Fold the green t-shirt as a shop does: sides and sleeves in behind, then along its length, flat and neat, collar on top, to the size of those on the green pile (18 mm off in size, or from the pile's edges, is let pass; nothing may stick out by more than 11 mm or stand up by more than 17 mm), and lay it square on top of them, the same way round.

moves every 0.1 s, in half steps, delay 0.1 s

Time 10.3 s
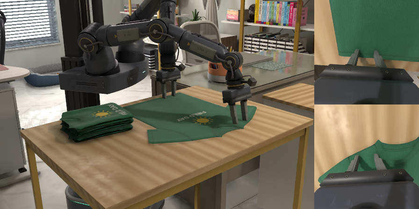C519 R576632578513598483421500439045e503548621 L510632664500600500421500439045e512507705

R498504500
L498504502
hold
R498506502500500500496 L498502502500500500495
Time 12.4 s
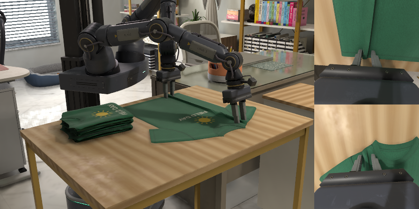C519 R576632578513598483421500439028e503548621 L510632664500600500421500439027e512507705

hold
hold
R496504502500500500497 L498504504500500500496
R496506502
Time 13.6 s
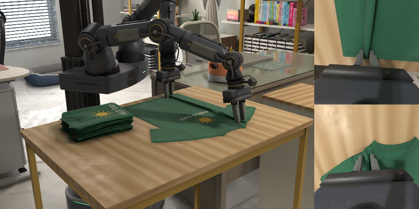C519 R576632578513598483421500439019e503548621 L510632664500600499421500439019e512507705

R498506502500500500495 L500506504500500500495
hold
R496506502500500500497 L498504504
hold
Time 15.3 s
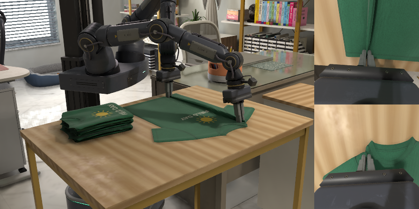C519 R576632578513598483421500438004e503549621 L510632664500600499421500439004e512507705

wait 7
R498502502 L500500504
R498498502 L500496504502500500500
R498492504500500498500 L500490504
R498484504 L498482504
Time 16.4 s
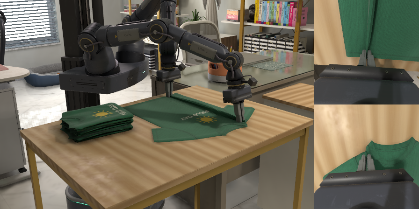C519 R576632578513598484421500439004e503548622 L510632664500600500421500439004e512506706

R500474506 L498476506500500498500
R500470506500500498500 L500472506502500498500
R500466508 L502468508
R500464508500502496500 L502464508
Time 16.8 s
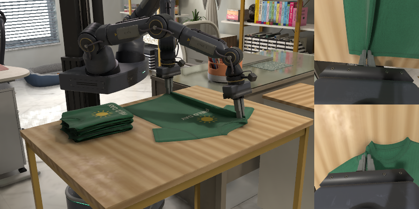C519 R577627579514598484421501439004e502544622 L510627665501600501421501439004e511503708

R502460510 L502460510502500498500
R502454510500500496500 L502458510
R504450512 L504454510504500498500
R504448512500500496500 L506450514504500498500
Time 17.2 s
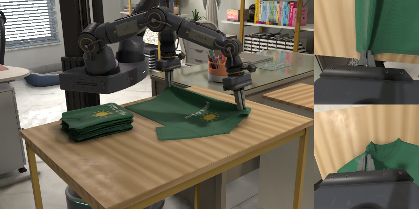C519 R577619581517597484421503439004e501537623 L511619666502600502421503439004e510499713

R504450514500502496500 L506448514
R504450514500500496500 L504450516502500498500
R506450516500500494500 L506452516504500496500
R506448516500500492500 L506450516504500494500
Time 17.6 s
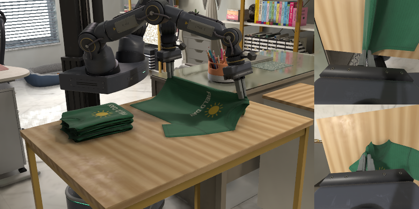C519 R579609583519597484421505439004e499531625 L513608669504600504421505439004e507493720

R506450518500502492500 L506452516504500494500
R506452518500502492500 L506452518504500496500
R508452520500500492500 L508452520504500496500
R508452520500500492500 L508452520504500496500
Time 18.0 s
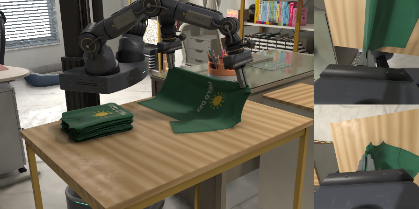C519 R581597587525595484421511440004e496521627 L515597673508599507421510439004e503488728

R508450520500500492500 L508454520504500494500
R508452522500502492500 L510454522504500494500
R510452522498502492500 L510454524504500496500
R510452522498500492500 L510454524504500496500
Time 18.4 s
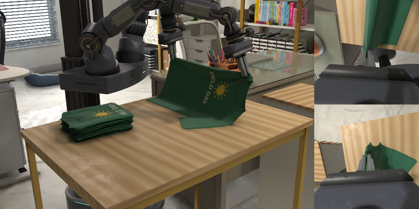C519 R583589591530594483421514440004e494517629 L517588677511599509422514439004e500485733

R510452522500500492500 L512454522504500494500
R510452522500500490500 L512452522504500494500
R512454522500500490500 L512452522506500496500
R512454520498502492500 L510454522506500496500
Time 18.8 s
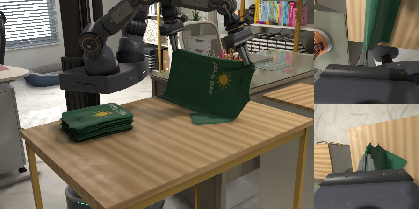C519 R585579595536592483422519440004e492512632 L519579681514598512422518440004e497482740

R512452520498502492500 L512454520504500494500
R512452520498502492500 L512454520504500494500
R512454520498502492500 L512454520504500496500
R512454520498502492500 L512454520504500496500
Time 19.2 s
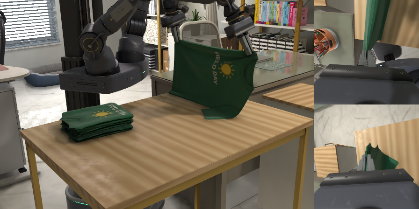C519 R589568600541589481423523441004e490508636 L522568685518597515423523441004e494480747

R512452520498502492500 L514454520502500496500
R514450520498502492500 L514454520504500496500
R514452522498502492500 L514454522504500496500
R514456520498500492500 L514454520504500496500
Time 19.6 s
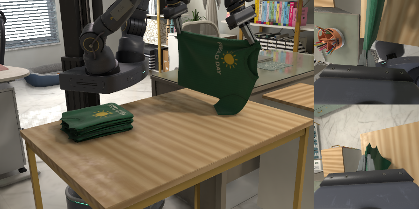C519 R592559604545587479423526442004e490506639 L526558689520596517424527441004e492479751

R514454520498500492500 L514454522504500496500
R514456520500502492500 L514456520504500494500
R514458520500502492500 L514456520
R514460518498502492500 L514460518502500496500
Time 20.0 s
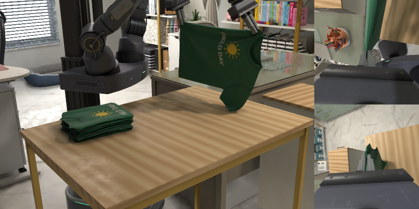C519 R595550608550584478424530442004e490506641 L529549693523595519424530442004e490479755

R514462516498502492500 L514464518504500496500
R512466514498502494500 L510468516
R510470512498500494500 L508470512502500498500
R508474512498500494500 L508474512502500496500
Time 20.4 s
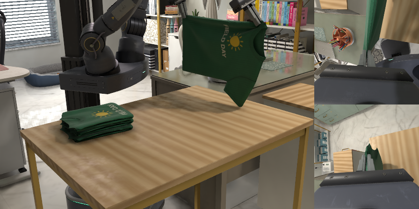C519 R598543610553582477425532443004e491507642 L532543696525595520425532442004e489479757

R506478510 L506478510
R504482510500502496500 L506482508
R504486506 L504486506
R502486504 L502490506
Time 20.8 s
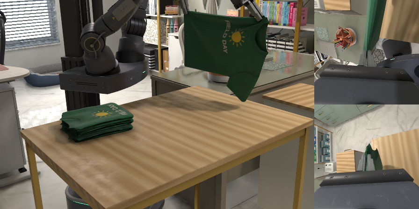C519 R600539612555580476425534443004e492508644 L534539698526594521425534443004e488479758

R500492502 L500492504502500498500
hold
hold
hold
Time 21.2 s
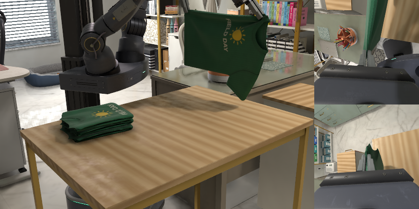C519 R600538613555580476425534443004e493508644 L534538699527594522426535443004e488479758

hold
hold
R496500500 L496500500
hold
hold
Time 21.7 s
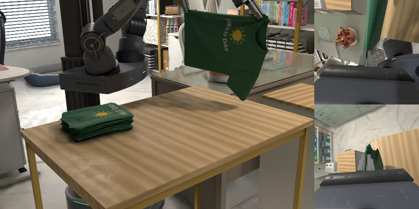C519 R600539613555580476425534443004e493508644 L534538698527594522426535443004e488479758

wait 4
R496502498 L496502498
R494508498 L494508498
R494512496500498500500 L492514496498500500500
R492516496502498500500 L492518496
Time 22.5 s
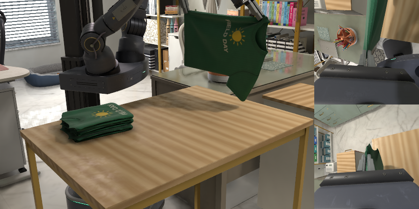C519 R600540612555580476425534443004e492507644 L534539698527594522426535443004e488479758

R490522492502498502500 L490522494
R488524492502498502500 L488526492
R484528490502498502500 L482528490
R480528486504498502500 L480530486
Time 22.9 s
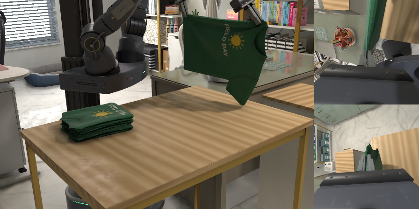C519 R598544611554581478426534442004e491506642 L532544697527594521426534443004e489479757

R476530484 L476532484
R474532482 L474532482500498502500
R470532480502500502500 L472532482502498502500
R470532478 L470532480
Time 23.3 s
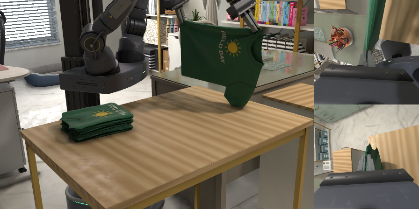C519 R593552607554582480426534442004e486501640 L527551693526594521426534442004e490479753

R468530478502498502500 L468532478
R468528478502498502500 L468528478
R468526478 L468528478
R468528476504500502500 L468530476502500502500
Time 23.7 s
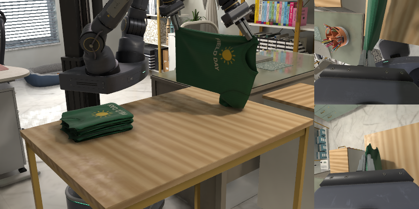C519 R587558602552583482426534442004e482499636 L521558688526594522426534442004e491479748

R468528476 L468530476
R468528474 L468528476
R468528478502498502500 L468528478
R468528480 L468530480
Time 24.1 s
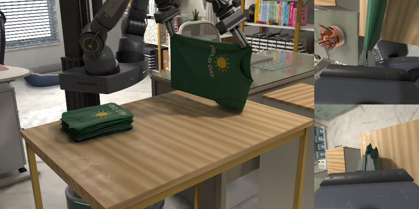C519 R581565597552584484426534442004e478497632 L515564683525594523426534442004e491480741

R470530478502498502500 L468530480502498502500
R470530480504498502500 L468530480
R470528478 L472530478
R470528480502500502500 L472530480
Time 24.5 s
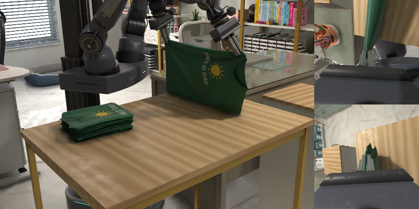C519 R575571593550585487426534442004e475497628 L509571678524594524426534442004e492481734

R470530480502500502500 L470532480502500502500
R472530480502498502500 L470530480
R470532480504498502500 L470532478502500502500
R470530480 L470530480
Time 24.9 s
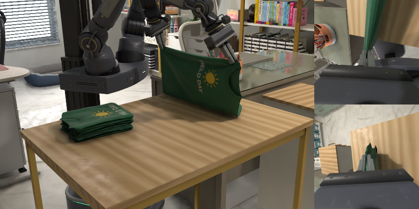C519 R570577589549586488426534442004e473497625 L503577674523594525426534442004e492483728

R472530480502498502500 L470530482502498502500
R472530480502498502500 L470530480
R472530480504500502500 L472530480502498502500
R470528480504500502500 L472532480
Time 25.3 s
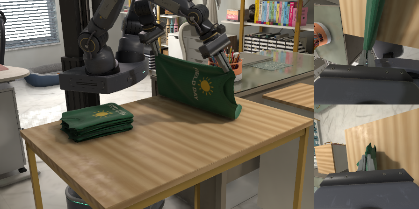C519 R563585583548587491426535442004e471499619 L497584669522594527426534442004e490487717

R470530482502498504500 L470530482
R472530482502498502500 L470532482502500502500
R472530482502498502500 L472530482e502522462
R470530478502500502500 L472530480502500502500
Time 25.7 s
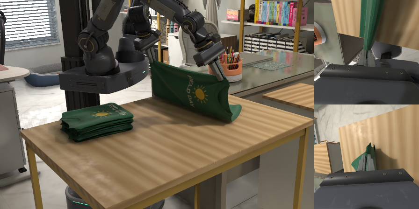C519 R557591579547588493426534442004e469501614 L491591665521594529426534442004e489490709

R472530480502500502500 L472530480502498502500
R472528482504498502500 L470530480502498502500
R472528482 L470530482502498502500
R470528480502498502500 L470530482504498504500
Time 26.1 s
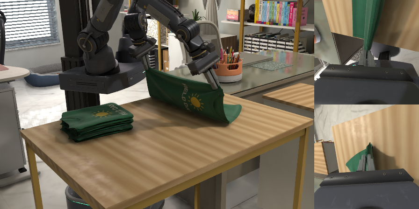C519 R552597575545589495426534442004e468503611 L486597660520593530426534442004e488494703

R470528480502498502500 L472530482
R470530480504500502500 L472530480504498502500
R472530480504500502500 L470532480504498502500
R472530480502498502500 L470532480504498504500
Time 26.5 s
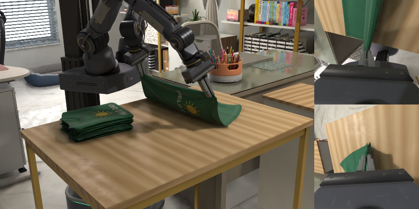C519 R545605570544590498426535443004e465506605 L479604655517593533426534442004e485501693

R472528480502498502500 L470530480
R470528482502498502500 L472530482502498502500
R470528480502500502500 L472530482502498502500
R470530480502500502500 L472530480504498504500
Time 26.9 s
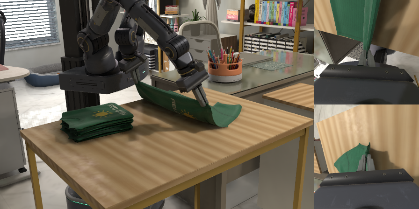C519 R540610566542591500426535442004e464509601 L474610651515592535426534442004e483506688

R472530480502498502500 L470530480
R472528480502498502500 L470530480502500502500
R472528480 L470530482502500502500
R472528480502500502500 L472530482
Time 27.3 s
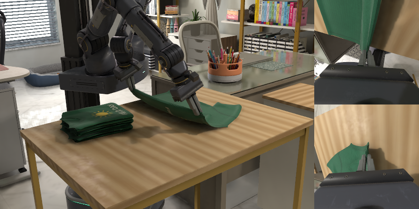C519 R534617561541591502426534442004e462513597 L468617647513592538426534442004e480513682

R474528482 L474530482502498502500
R474526482 L474528482
R476524484500500500500 L476526484502498502500
R478518486 L478520486
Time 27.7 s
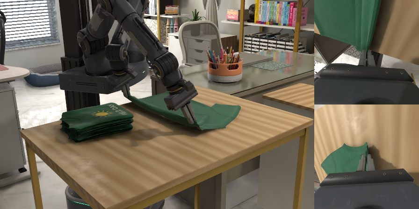C519 R529624557540592503426534442004e460517593 L462624643511591539426534442004e477521677

R482516488 L482518490
R486512492502500500500 L484514492
R488510494 L488510494500500502500
R492506498 L492508496
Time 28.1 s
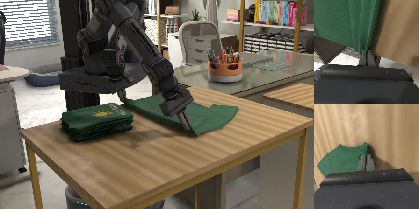C519 R525628554540592504426535443004e458521590 L458628640511591540426534442004e474527674

R496502500
L498500502
hold
hold
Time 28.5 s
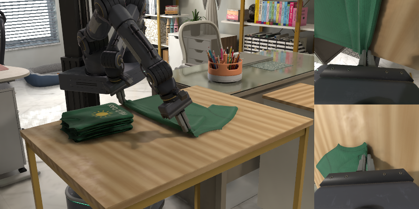C519 R524629553540592504426535443004e458521589 L458629639510591540426534442004e473527674

hold
hold
R500496504 L500498504
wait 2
R500498502
hold
R500498502500498500510 L500500502500500500510
